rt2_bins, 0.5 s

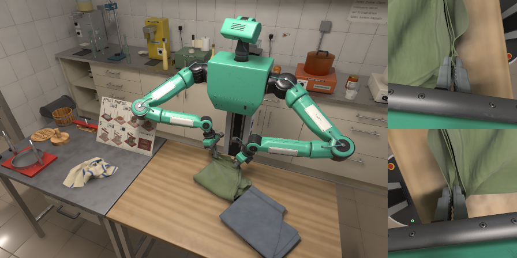R 299 -30 47, 10 36 -93, 99 -15 5, 5. L 324 106 48, -10 -36 -93, -94 35 -4, 6. Camera 1311 291 985, -74 -34 -58, -41 91 0

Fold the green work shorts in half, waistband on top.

0 125 127 122 121 94 126 245 125 130 121 121 95 135 244
